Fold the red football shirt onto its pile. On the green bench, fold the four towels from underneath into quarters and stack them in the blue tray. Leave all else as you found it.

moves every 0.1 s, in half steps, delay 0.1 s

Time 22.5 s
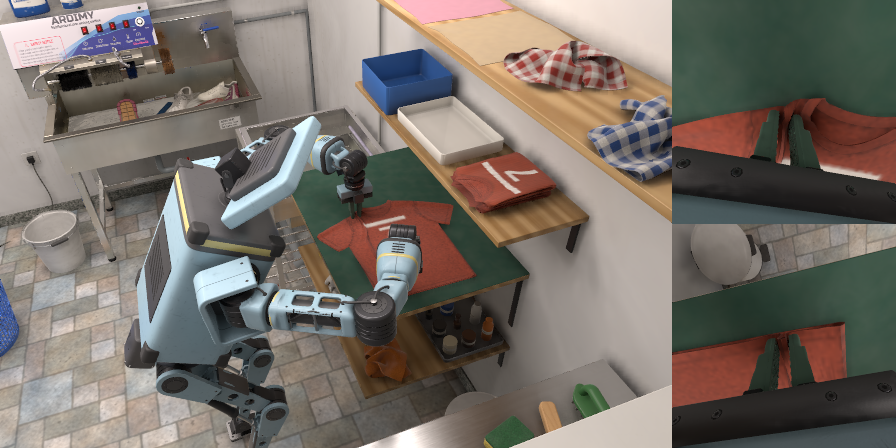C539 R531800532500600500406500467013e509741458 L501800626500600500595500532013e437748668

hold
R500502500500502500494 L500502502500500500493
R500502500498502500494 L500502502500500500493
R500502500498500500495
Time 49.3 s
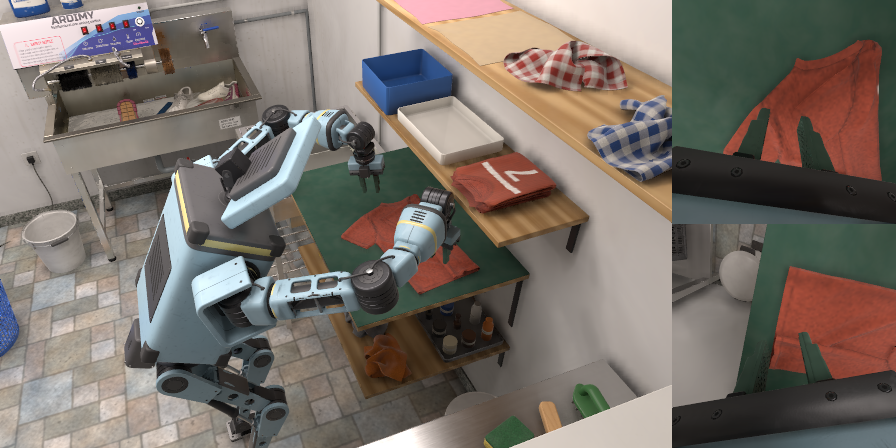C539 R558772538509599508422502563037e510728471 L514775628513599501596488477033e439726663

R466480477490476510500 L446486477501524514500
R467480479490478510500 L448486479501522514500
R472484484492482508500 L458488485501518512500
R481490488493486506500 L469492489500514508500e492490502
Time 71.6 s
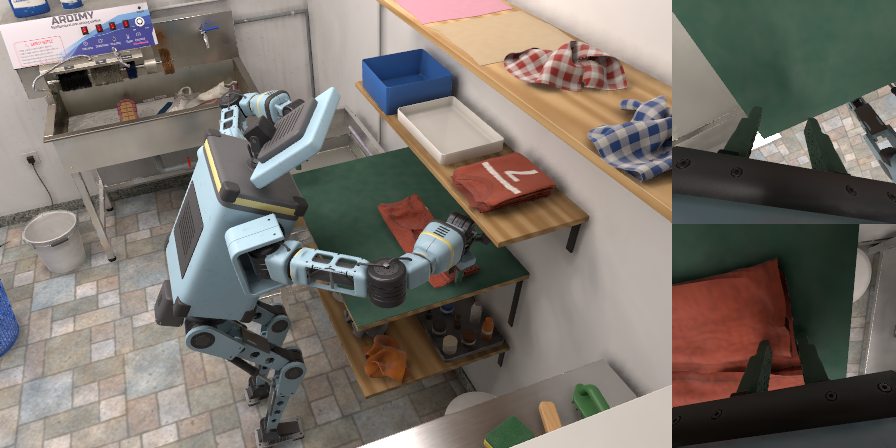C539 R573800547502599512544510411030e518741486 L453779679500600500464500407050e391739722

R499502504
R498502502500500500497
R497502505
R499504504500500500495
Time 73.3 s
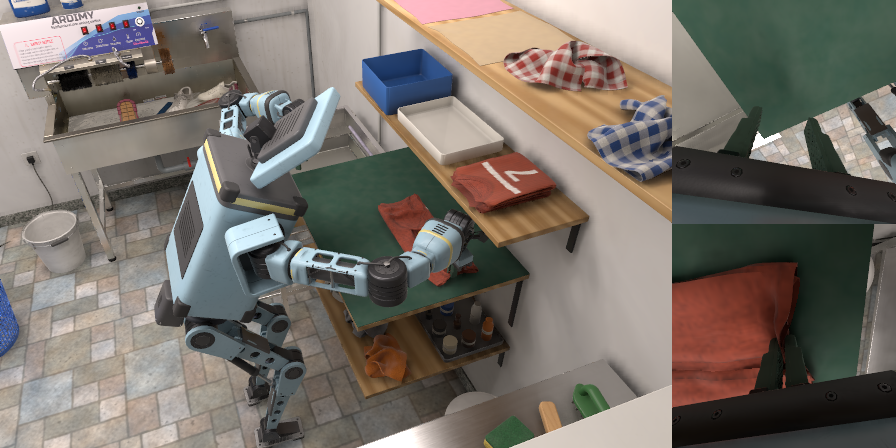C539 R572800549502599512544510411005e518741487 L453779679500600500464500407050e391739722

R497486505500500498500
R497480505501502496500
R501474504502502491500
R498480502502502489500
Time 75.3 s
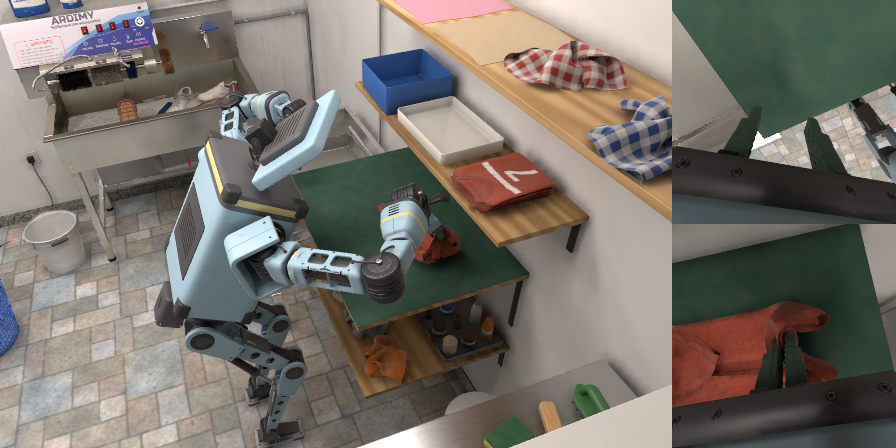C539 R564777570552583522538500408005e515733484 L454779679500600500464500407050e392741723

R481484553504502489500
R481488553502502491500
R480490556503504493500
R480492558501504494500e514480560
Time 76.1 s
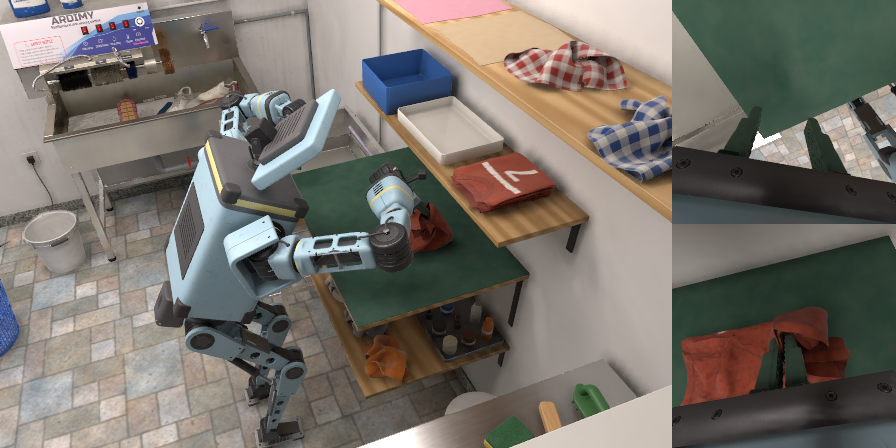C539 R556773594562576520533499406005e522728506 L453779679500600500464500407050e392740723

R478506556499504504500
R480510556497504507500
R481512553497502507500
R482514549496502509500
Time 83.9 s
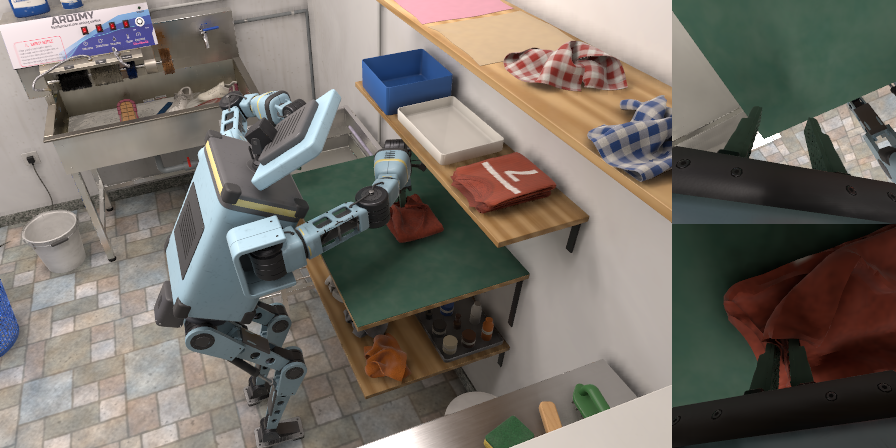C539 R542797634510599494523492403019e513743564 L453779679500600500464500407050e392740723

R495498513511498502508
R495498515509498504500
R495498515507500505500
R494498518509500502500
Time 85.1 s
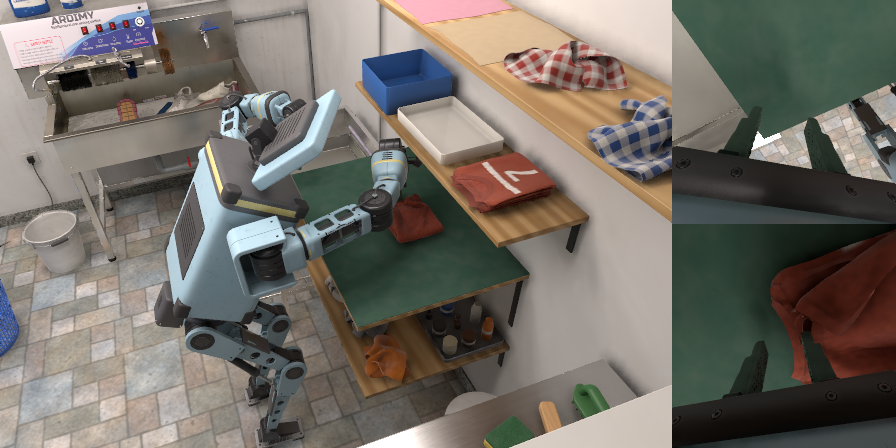C539 R538794644514598517526513404045e515743560 L454779679500600500464500407050e392741723

R504464491513498475504
R505470487511498477500
R505476487508500482500
R504486491504500489500
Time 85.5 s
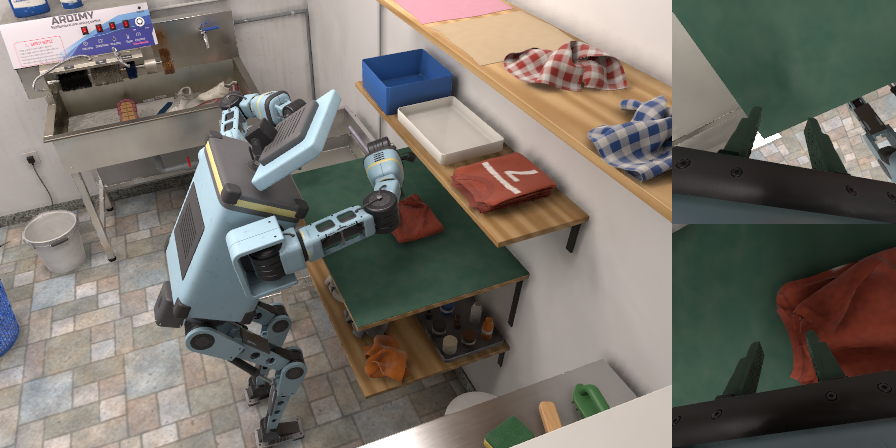C539 R539787642531592525529516406050e519738552 L453779679500600500464500407050e392741723

hold
hold
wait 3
R498502500
hold
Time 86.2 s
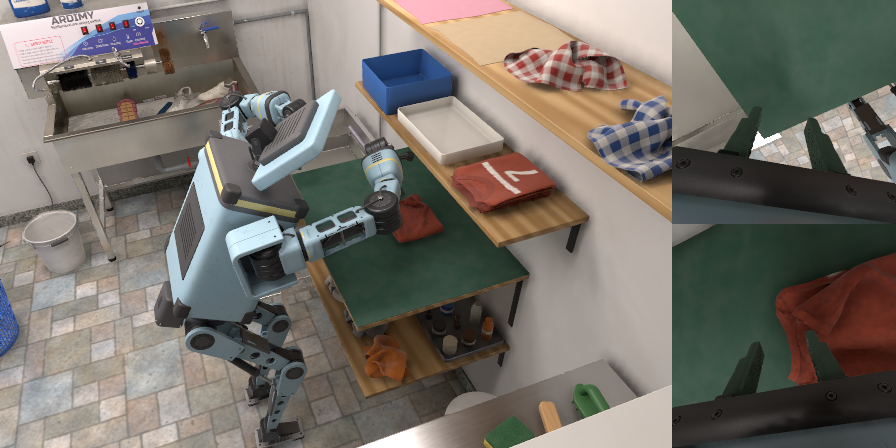C539 R539785641534590526530516406050e519737550 L453779679500600500464500407050e392741723

hold
hold
R499500496502508502500
R501498494505516503496
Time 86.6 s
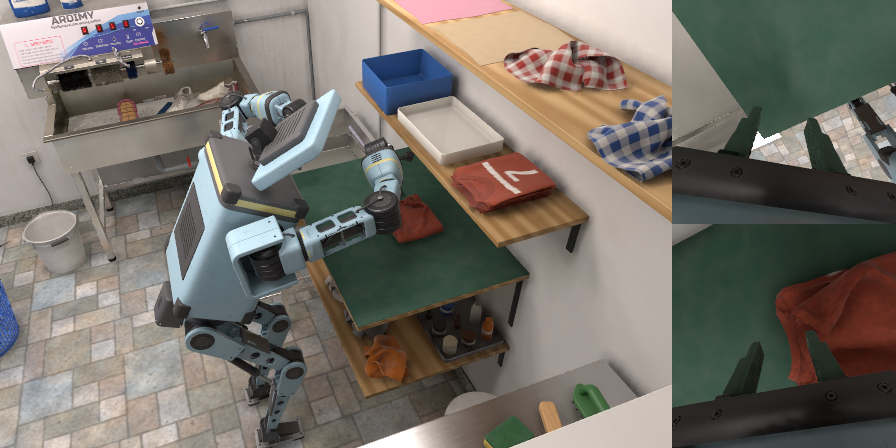C539 R539786641534590526529516406050e519737550 L453779679500600500464500407050e392741723

R500498490505524505500e500490498
R499500488508530506500
R499498488508534508500
R501502487508536508495
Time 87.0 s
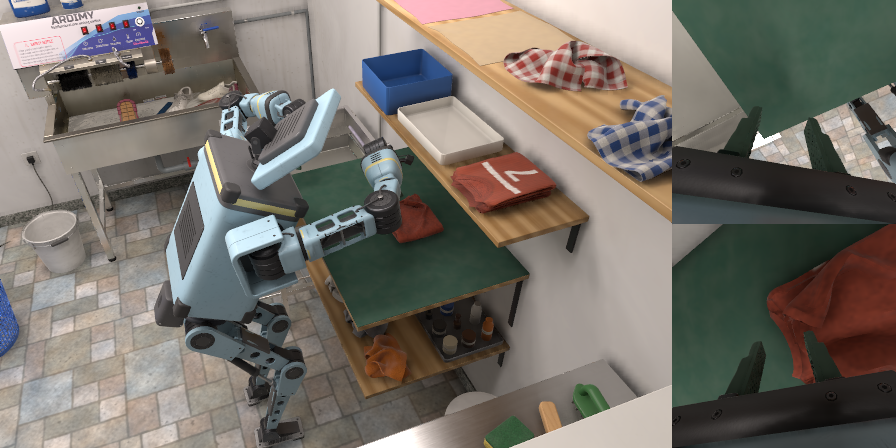C539 R539785639535591524510522403046e519736549 L453779679500600500464500407050e392740723

R502498489508534506500
R501498487508534506497
R499498488508534508500
R499500488508534508497
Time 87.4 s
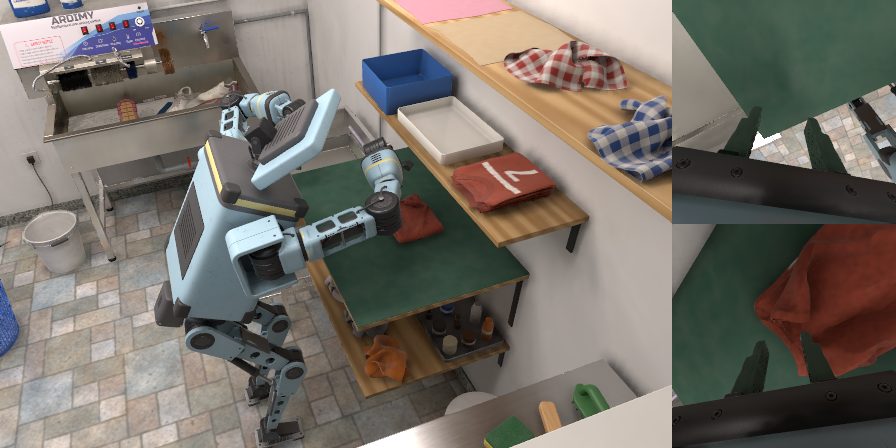C539 R539785637535591520483528405038e520737549 L453779679500600500464500407050e392740723

R501500487508534506500
R501498487510534506500
R499498488510534506500
R499500488508534508495e501496496
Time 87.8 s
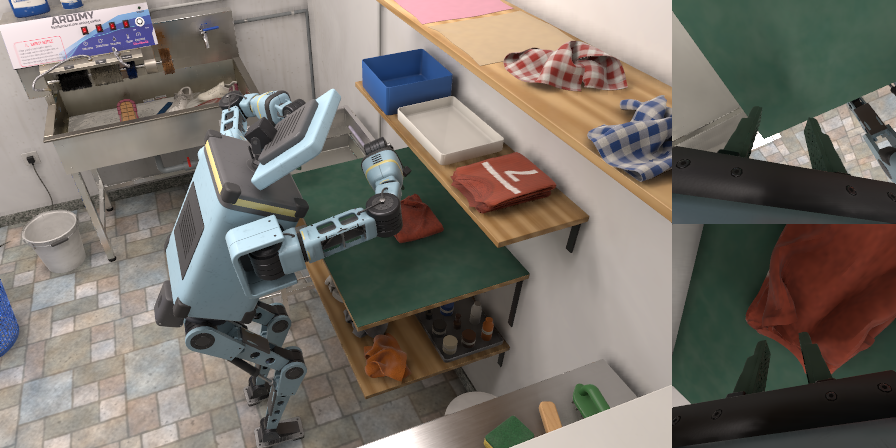C539 R539785634535592517458532415035e520738548 L453779679500600500464500407050e392740723

R499500488508534508500
R499498488508534506497
R499496488508534506500
R499500488508534508497
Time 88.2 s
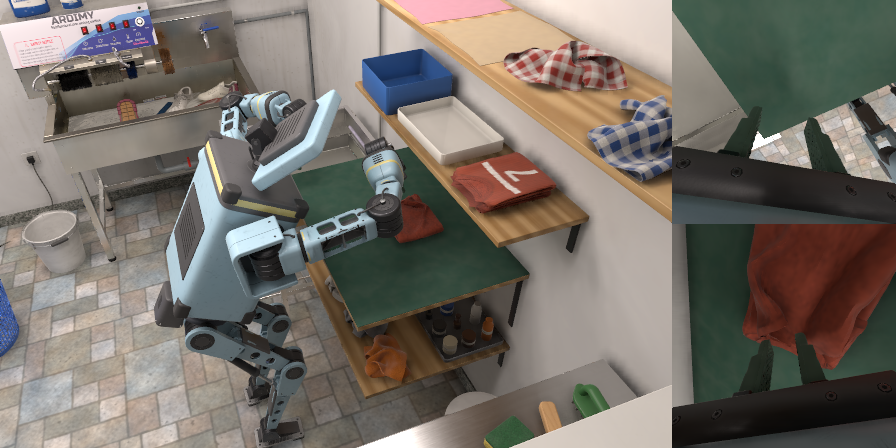C539 R539784631534593514436534431027e520738547 L454779679500600500464500407050e392741723

R499500488508534508500
R499500488508534506500
R499498488508534506500
R499500488508532508496
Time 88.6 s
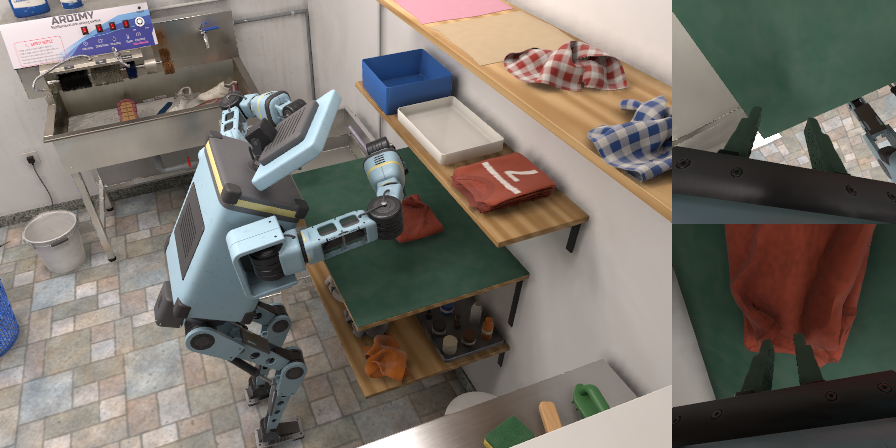C539 R539784629532594511419533452024e521739546 L454779679500600500464500407050e392741723

R500500490508526506500
R501500494505518503500
R500500498502510502500
hold
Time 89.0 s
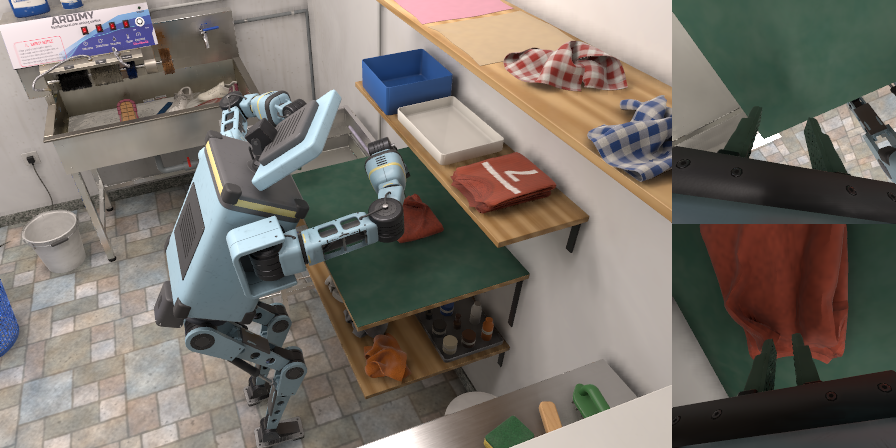C539 R539784627530595510410531469020e521740545 L454779679500600500464500407050e392741723

R500500500
hold
R500500498500500500497
R500504498
R497510497500500500495
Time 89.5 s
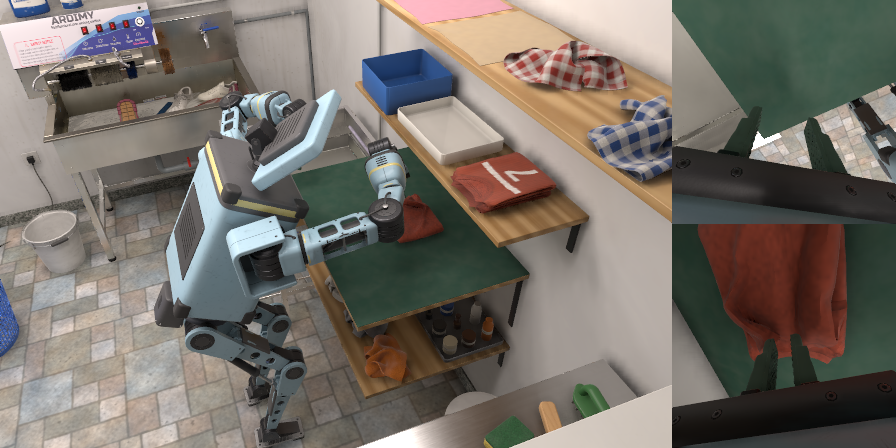C539 R539784626529595510410531469017e522740545 L453779679500600500464500407050e392741723

R495516495500500498500e502502491
R495520495502500498496e503502493
R496522493502500498500
R496524493502500498495
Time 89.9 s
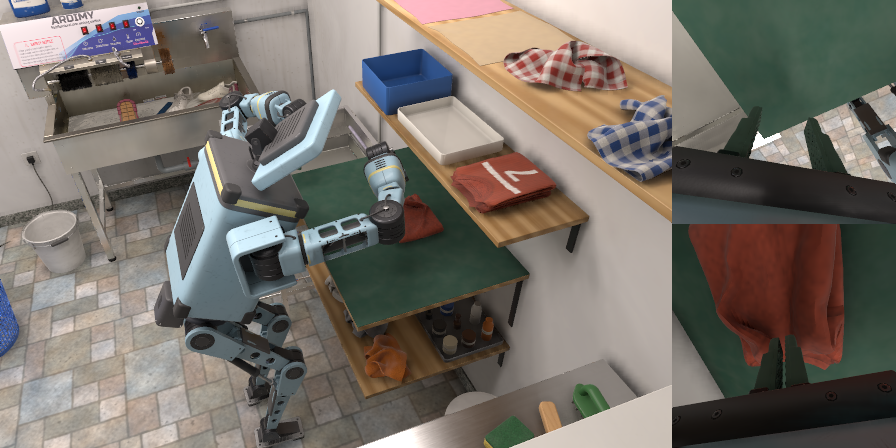C539 R538788626531595511410532470005e522740543 L453779679500600500464500407050e392740723

R497524495500500498500
R499522496499500496500
R504518501501500496500
R512516506503500493500
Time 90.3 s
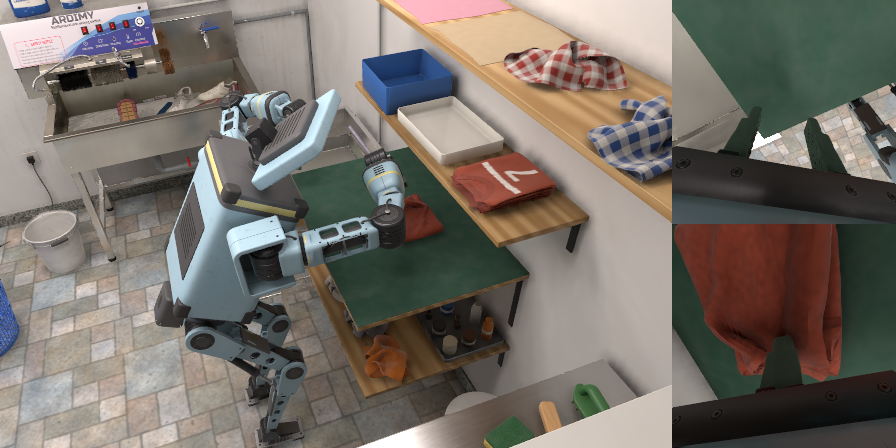C539 R537793624533594511411535470000e523743542 L453779679500600500464500407050e392740723

R516510509503500493500
R519508510503500493500
R521504512
R522502514501500496500
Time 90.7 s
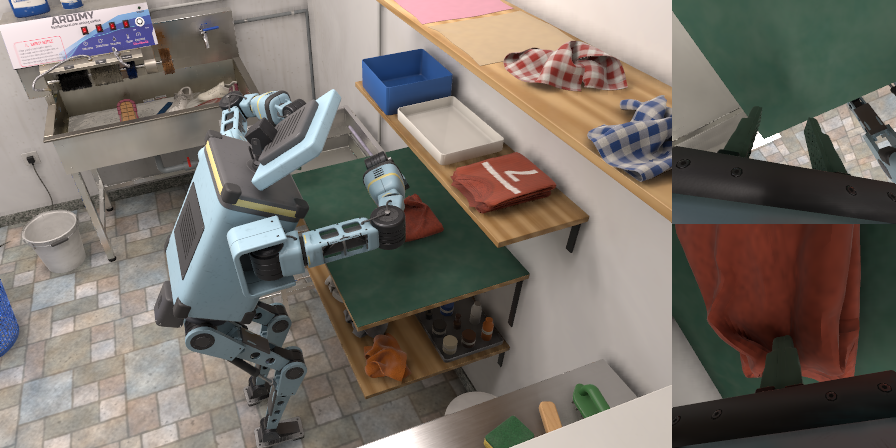C539 R541795626537592513413539470000e522744542 L453779679500600500464500407050e392740723

R523500513503500495500
R523500513503500495500
R522500514501500496500
R522500514501500496500
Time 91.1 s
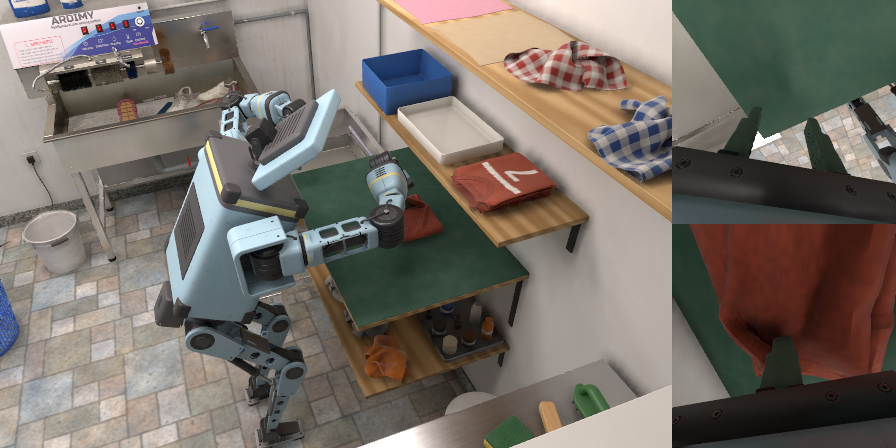C539 R546795629540591514414542471000e522745544 L453779679500600500464500407050e392740723

R522500514501500496500
R522500514501500496500
R520500516503500495500
R520498516503500495500
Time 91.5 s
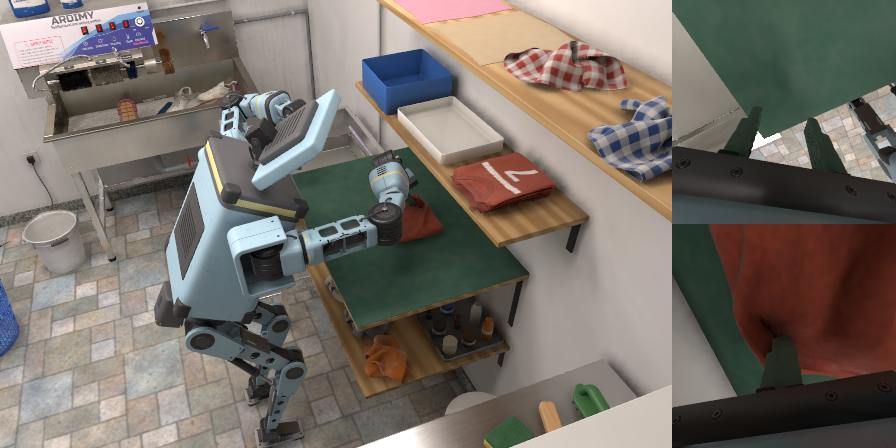C539 R551795632543589514415545471000e521745547 L453779679500600500464500407050e392740723

R522498514501500496500
R520498516501500496500
R520500516501498496500
R522498514501500496500
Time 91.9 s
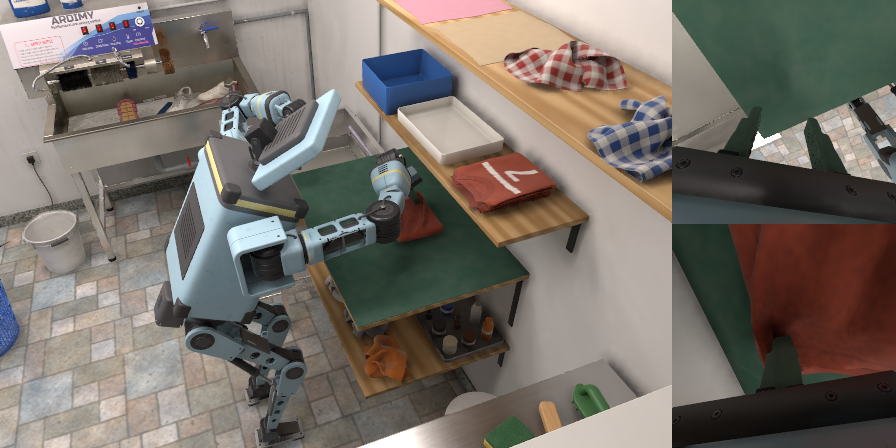C539 R555795636546588516417548472000e520746551 L453779679500600500464500407050e392740723

R522498514501500496500e493492516
R520496516503500495500
R520494514
R520496514502500498500
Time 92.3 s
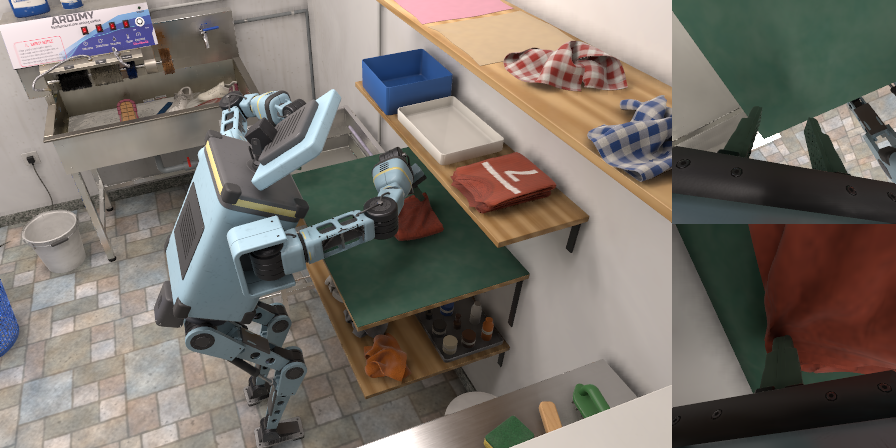C539 R560794639548586517419551472000e518745554 L453779679500600500464500407050e392740723

R519494512501500496500
R517490511501500496500
R512486510501500496500
R508482508
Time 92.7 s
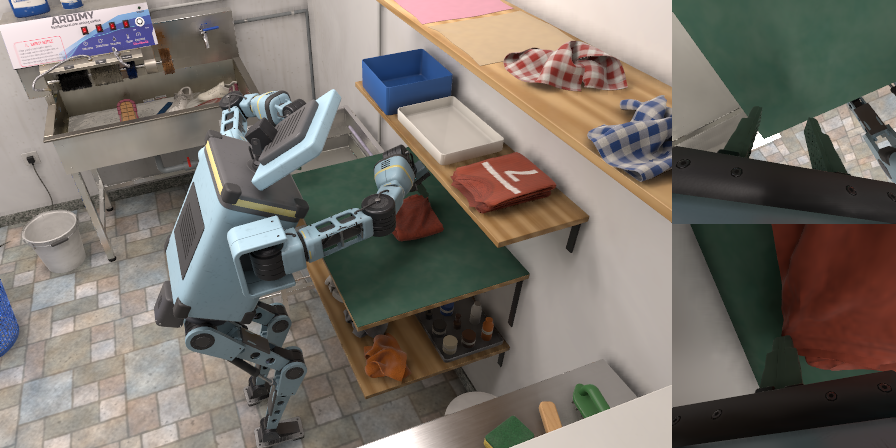C539 R564793641550585517420553473000e517745557 L453779679500600500464500407050e392740723

R505478505502500498500
R505476503501500496500
R502480502
R500486502502500498500
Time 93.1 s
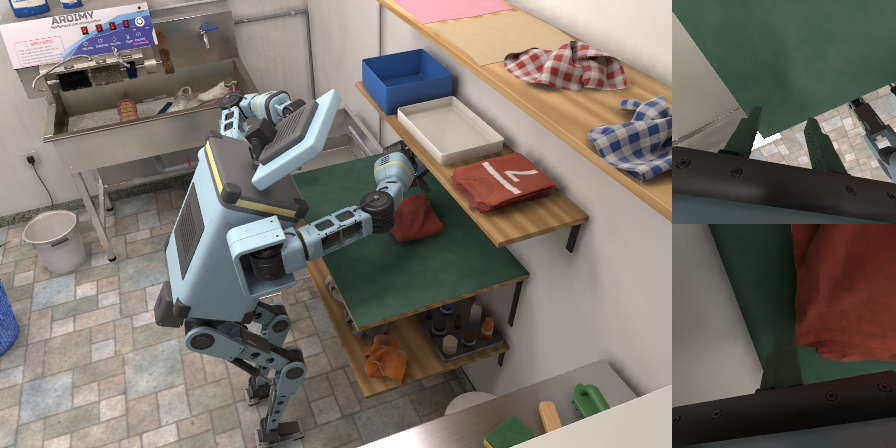C539 R565788642553583518421555473000e516743558 L453779679500600500464500407050e392740723

R500492502
hold
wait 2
R502500498
R503500495 B500502500
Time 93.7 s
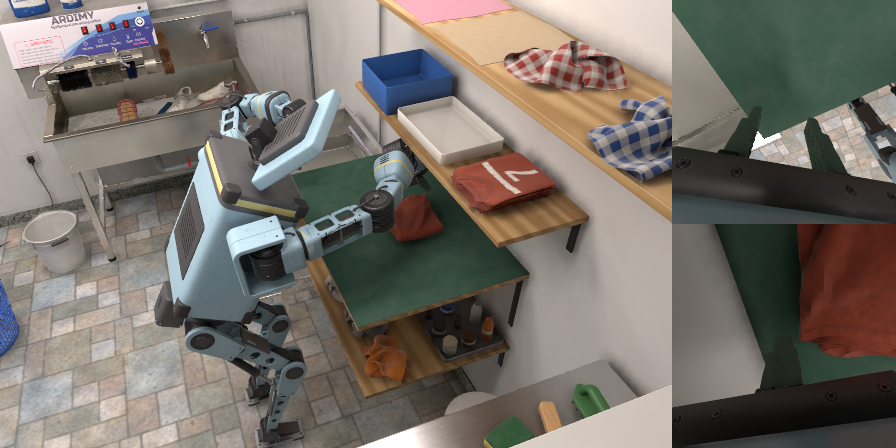C539 R565787643553583518422556473000e516742558 L453779679500600500464500407050e392740723

R502500491 B500504500
R504502489 B500507500
R505502487 B500509500
R506500482 B500510500
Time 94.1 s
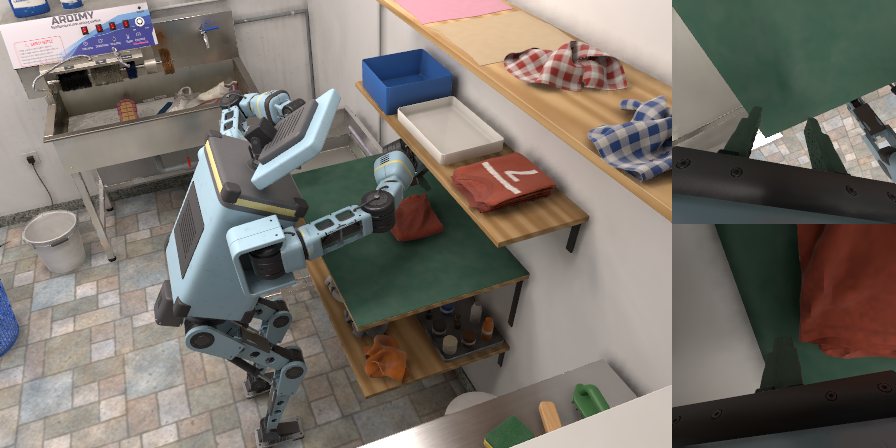C539 R565787642553583518422556473000e517742558 L453779680500600500464500407050e391740724

R507500478 B500511500
R509500475 B500513500
R508500474 B500514500
R510500473 B500515500
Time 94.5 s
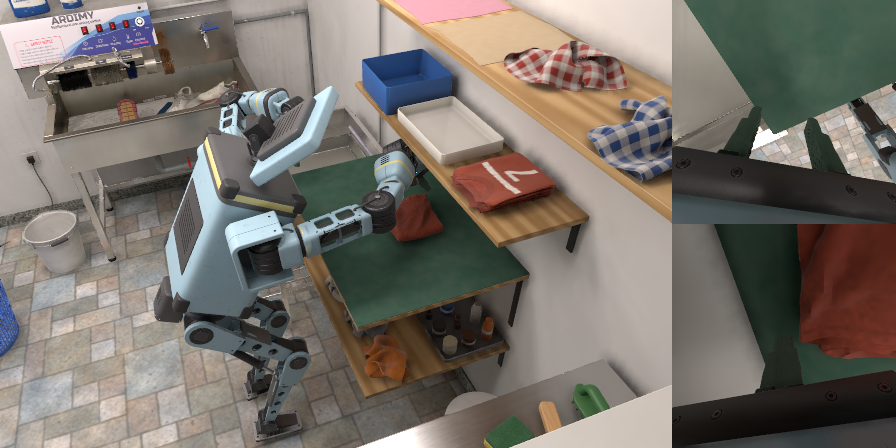C539 R565787642553583518422556474000e517742558 L451779685500600500464500407050e390740729

R512500471 B500516500
R510500471e509494469 B500516500
R510500471e508490474 B500516500
R510500471e508498470 B500515500
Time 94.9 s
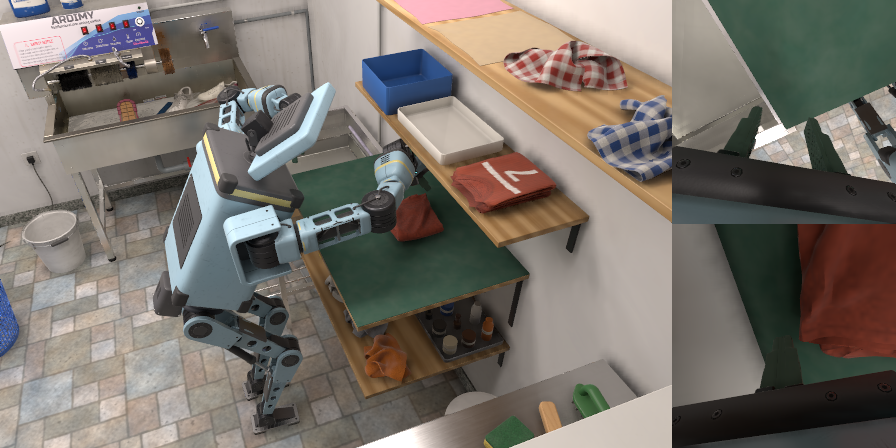C539 R565787643553583518422556474000e517742558 L449779692500600500464500407050e388741735

R510498473e507498476 B500515500
R510504471 B500514500
R507498478 B500513500
R507502478 B500511500
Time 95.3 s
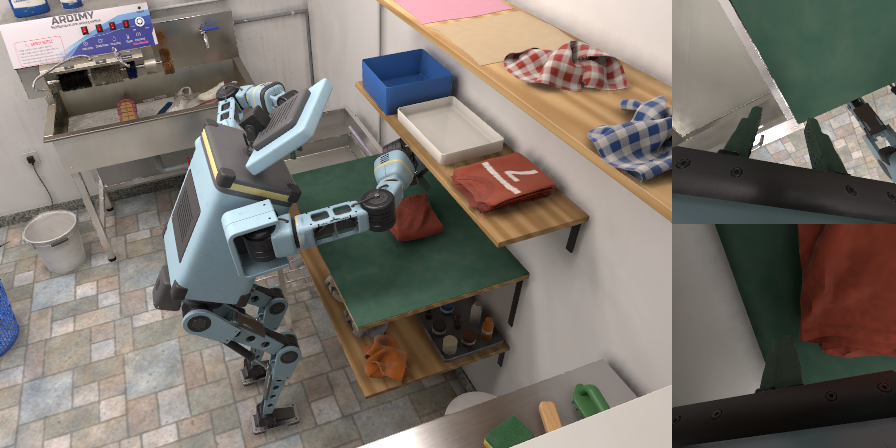C539 R565786643553583518422556473000e517741558 L447779698500600500464500407050e385740741

R506500480 B500510500
R507500484 B500508500
R504500489 B500506500
R503500493 B500504500
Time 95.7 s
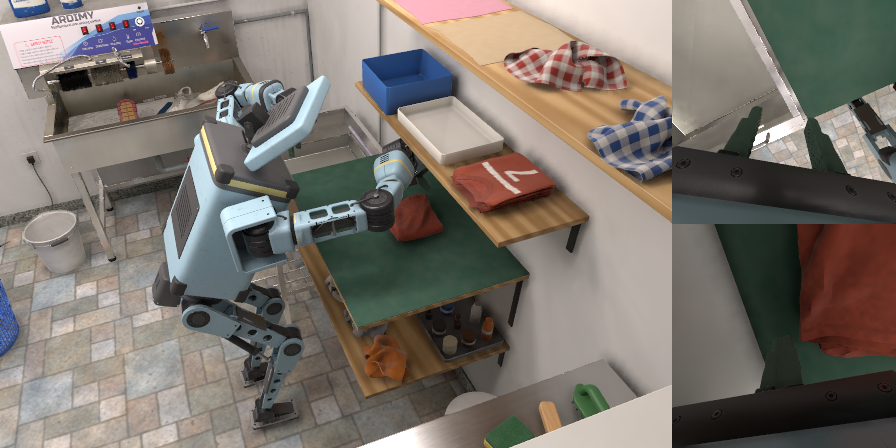C539 R565787643553583518422556473000e516742558 L446779702500600500464500407050e384740745

hold
hold
R500500498
hold
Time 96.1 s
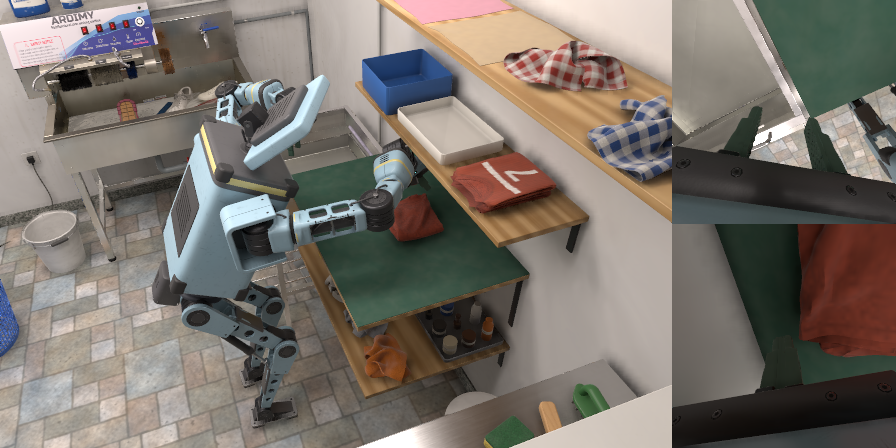C539 R565787643553583518422556473000e516742559 L445779703500600500464500407050e384740746

R500500500
hold
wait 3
L502500498
L503500493496498499500
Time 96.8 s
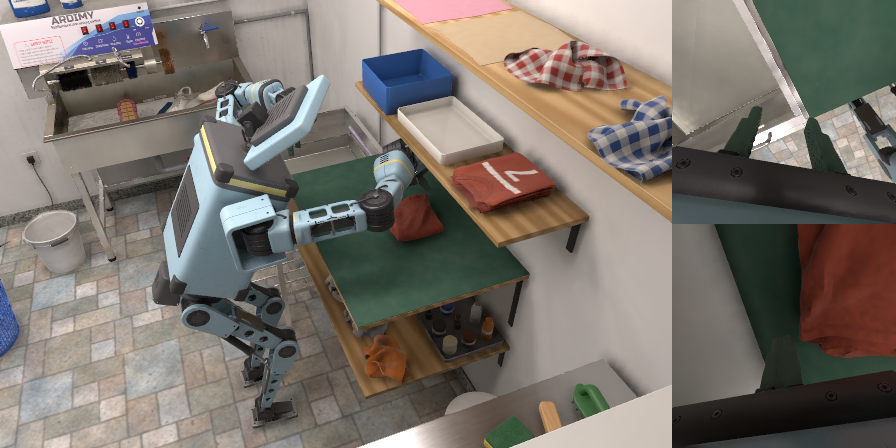C539 R565787643553583518422556473000e516742558 L445779703500600500464500407050e384740746

L503500487493496497500
L504500481489492498500
L506498472487490499500
L511498465483488498500
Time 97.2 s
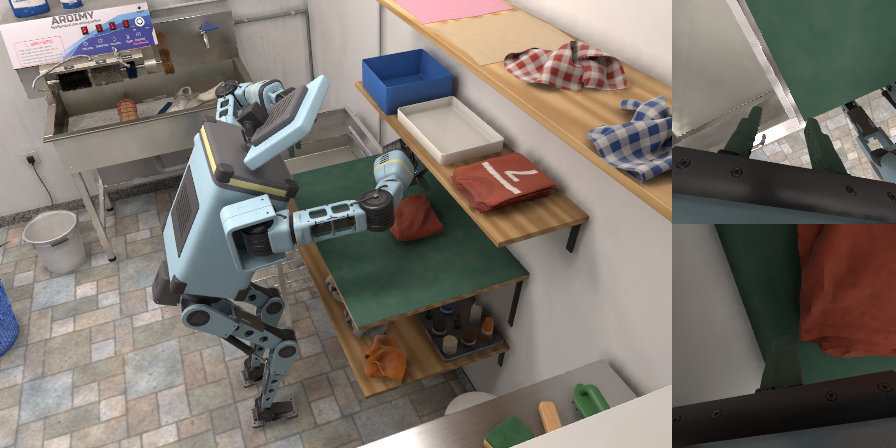C539 R565787643553583518422556473000e516742559 L446779700501600495467496406050e384740746

L511496459479486499500
L512494454477482497500
L513490448473480498500
L512486442469478501500
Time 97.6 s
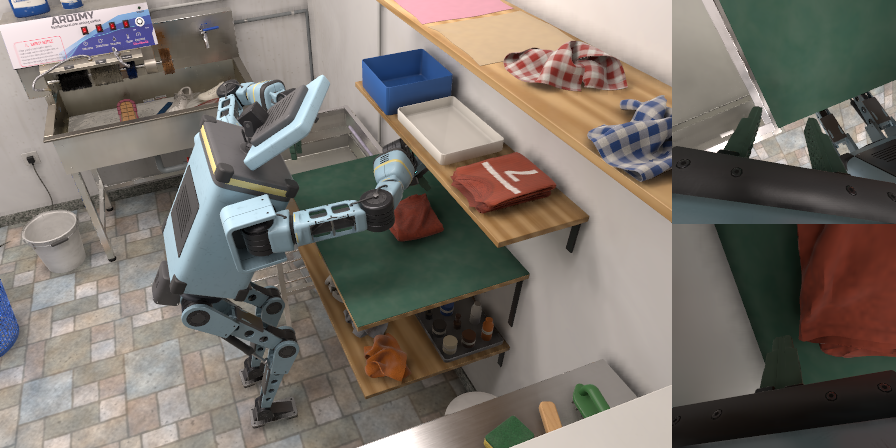C539 R565787643553583518422556473000e516742559 L449778692504598481477483404050e385740747

L515482437466474504500
L516478433464472504500
L515470429461470507500
L516464427456468512500e506494501
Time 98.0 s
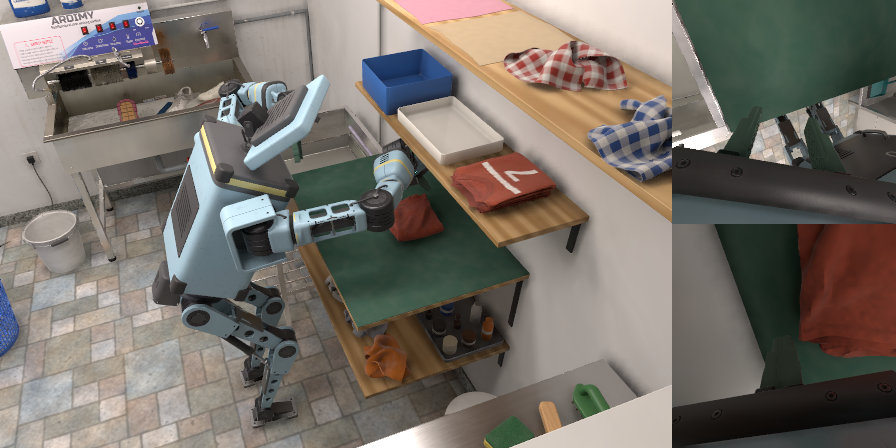C539 R565787643553583518422556473000e516742559 L452775678508591460496460409050e388740747

L519458428452464515500e504492499
L521448428451462519500
L521440430448460524500
L526434433445460529500
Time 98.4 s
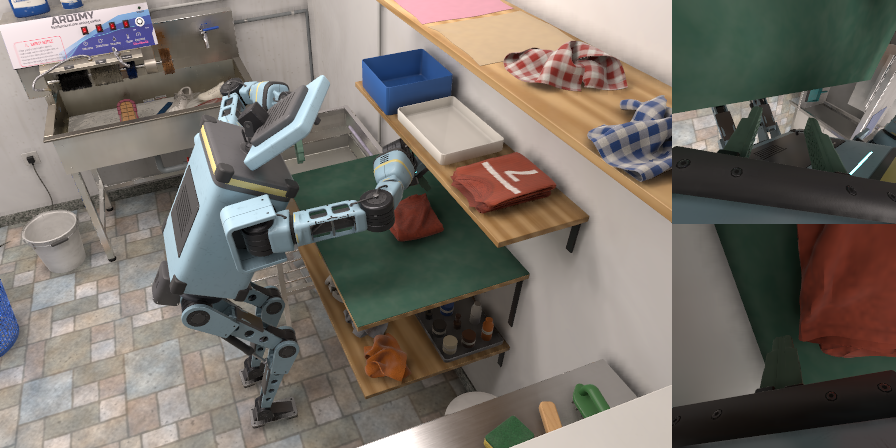C539 R565787643553583518422556473000e516742559 L456765662513574434524433430050e390738747

L530428440442460534500
L533422447439458540500
L537420457436458545500
L542418468435458549500
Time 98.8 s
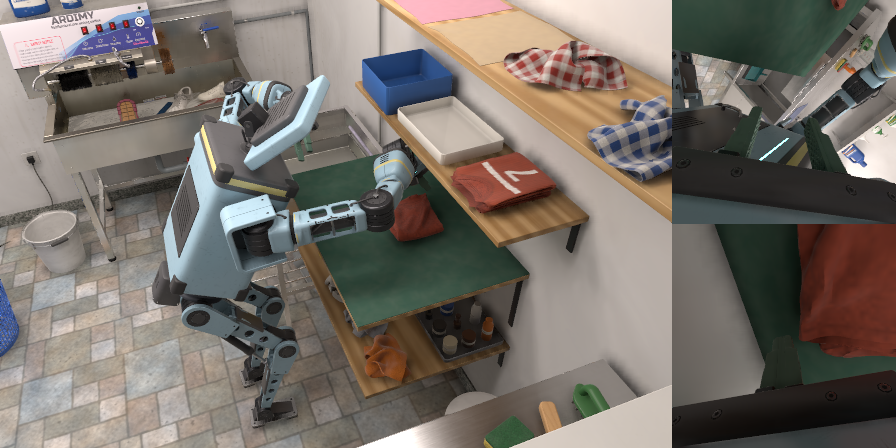C539 R565787643553583518422556473000e516742558 L462750649522546414559423474050e393738747

L549418479434460554500
L555420490431460557500
L560428501429462559500
L562436513428462561500
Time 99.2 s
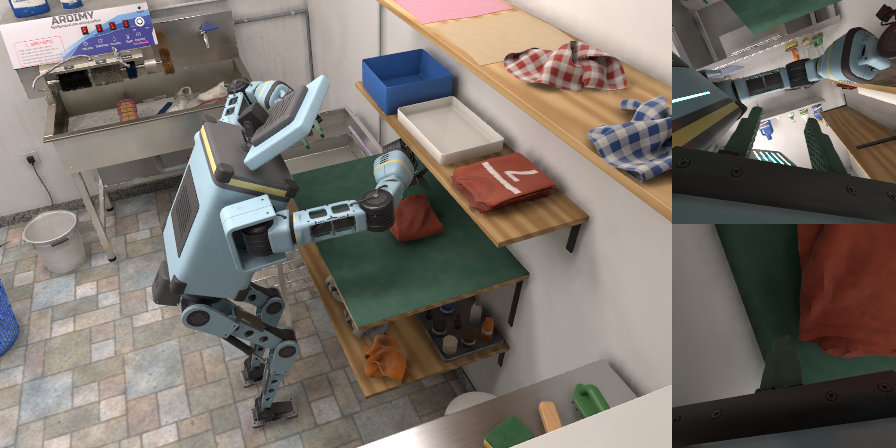C539 R565787643553583518422556473000e516742559 L472732644538513409584454529050e396737747

L567446526427464566500
L570458536425464566500
L572470545425464566500
L572486554422464565500
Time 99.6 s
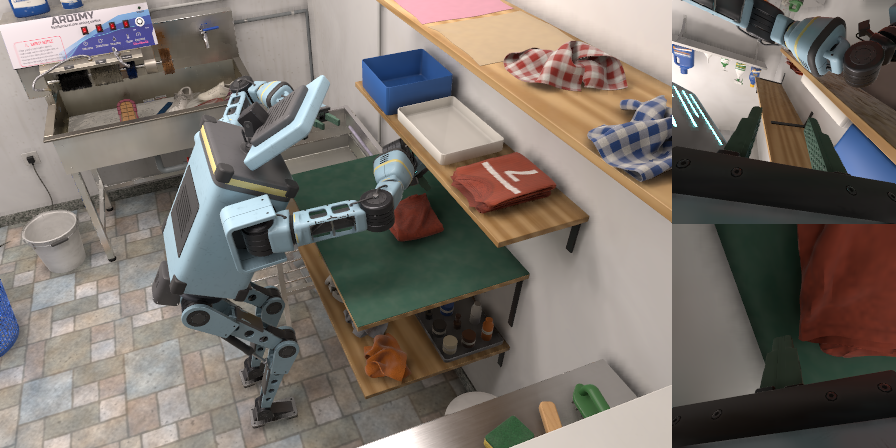C539 R565787643553583518422556473000e516742559 L487720649562490422578521559050e400736746

L567502559420464565500
L558516557421466567500e518496498
L546526551419470567500e517486494
L536532541420472563500
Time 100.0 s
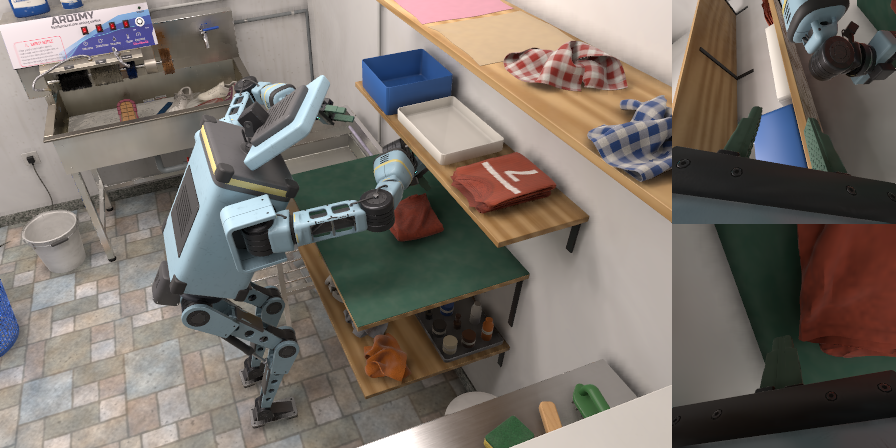C539 R565787643553583518422556473000e516742558 L501720661585489449536583542050e403736746

L528540533421472561500
L519546529423472560500
L510552524427470559500e520490496
L500556520431468557500e517484494
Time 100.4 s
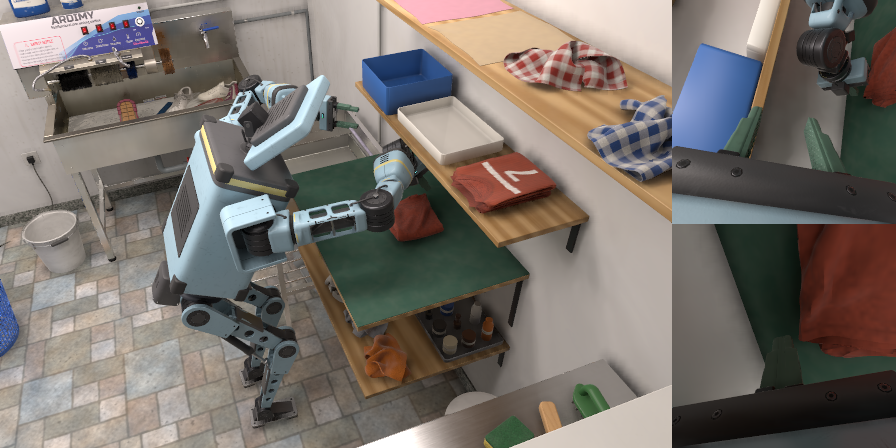C539 R565787643553583518422556473000e516742559 L507729668595508470488598487050e408735745

L494560518436466553500
L487562515440464552500
L480562513444462552500
L472558510452460550500
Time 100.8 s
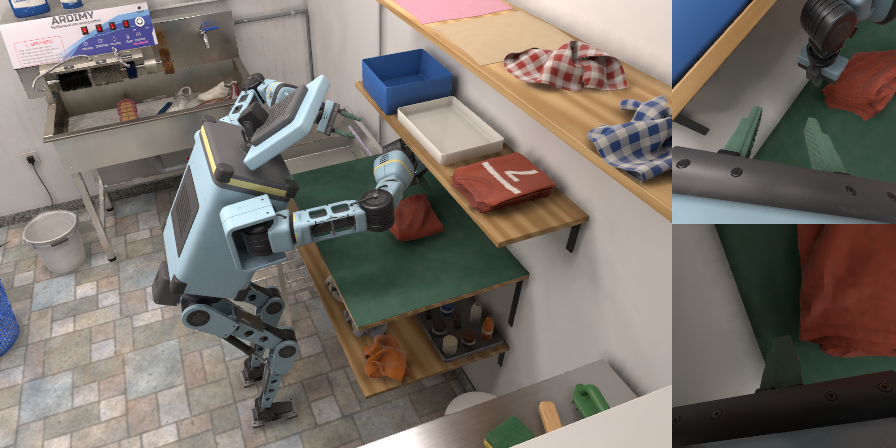C539 R565787643553583518422556473000e516742558 L506742672592536483462568438050e412733744

L465556508455460547500
L462552504461460544500
L458550505466460542500
L454544504472462539500
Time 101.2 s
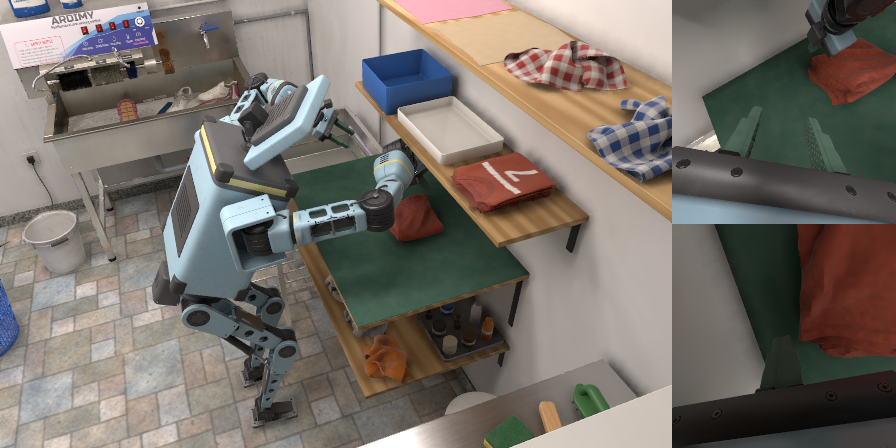C539 R565787643553583518422556473000e516742559 L499754674578562492468529410050e416732743

L452538505476464538500
L452534505481464535500
L454528504485466532500
L453524502488468529500
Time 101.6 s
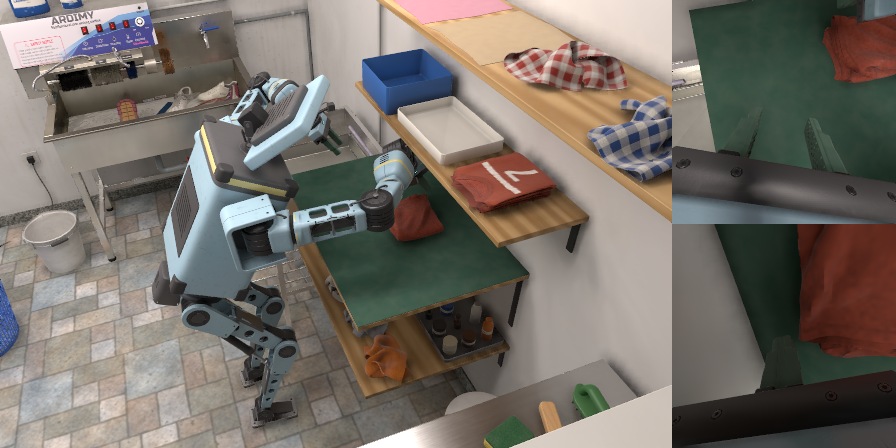C539 R565787643553583518422556473000e516742559 L489762675559581498491505401050e418731742

L456518504492470526500
L458516503493474524500
L462512504495476522500
L468510503498478519500
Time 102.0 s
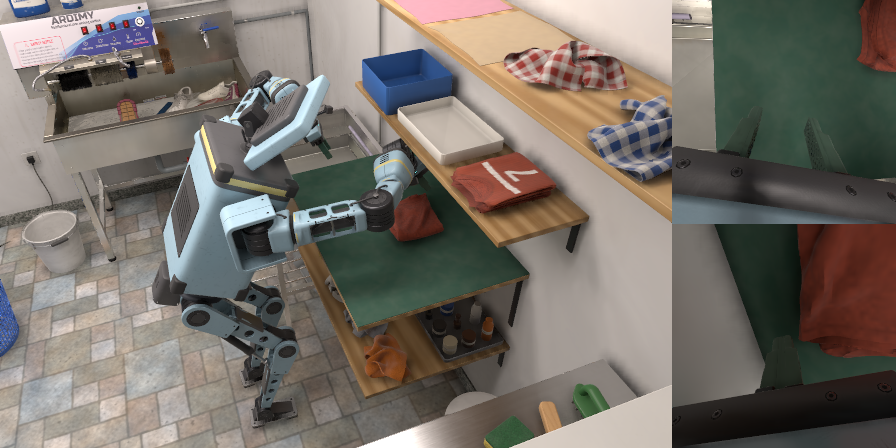C539 R565787643553583518422556473000e516742559 L479767676542591503513498401050e420730741

L472508502500482516500
L474506504499486515500e506502499
L478504503498488511500e507506496
L484502502500490508500
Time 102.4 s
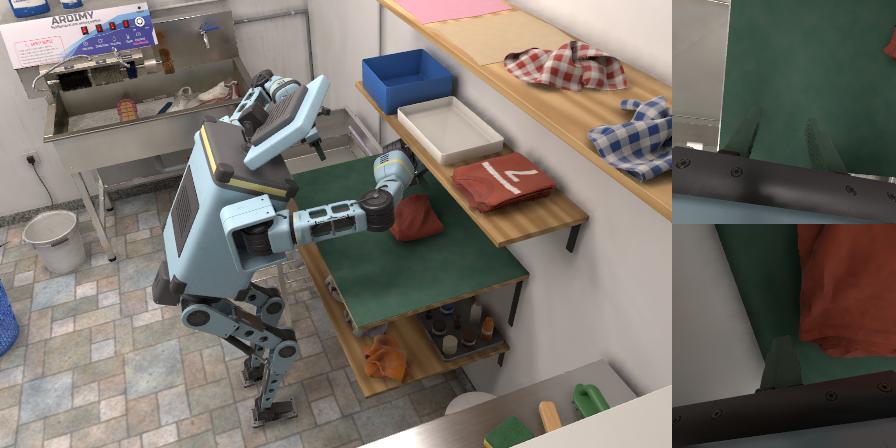C539 R565787643553583518422556473000e516742558 L472768676529595507527499404050e422729740

L490500500
L496500501500498502500
hold
hold
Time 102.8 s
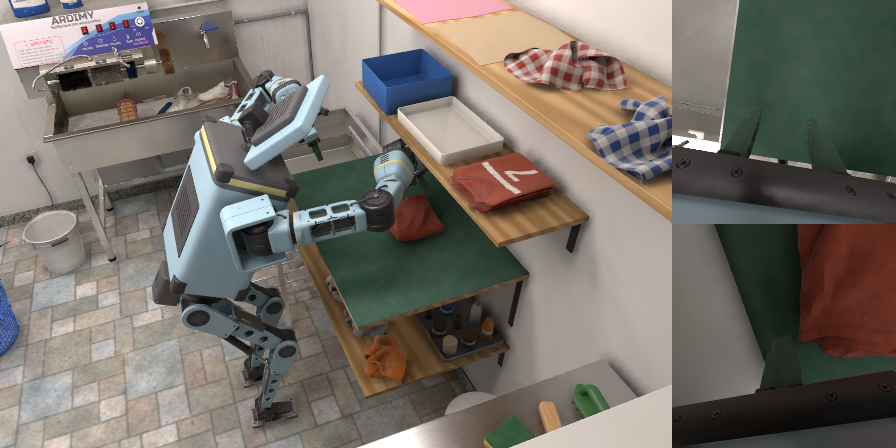C539 R565787643553583518422556473000e516742558 L470769677525596508532500405050e422729740

R500500500500500500510
R498500500496494501506 L508502492
R496502501492486500500 L517506484500500498500
R494504501485480499506 L527510473497500497500
